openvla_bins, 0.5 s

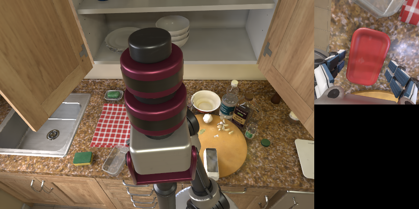R -43 264 1130, 7 67 74, 8 -74 66, 114. Camera 1047, -7 -67 -74

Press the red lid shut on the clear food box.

129 138 137 128 128 128 242
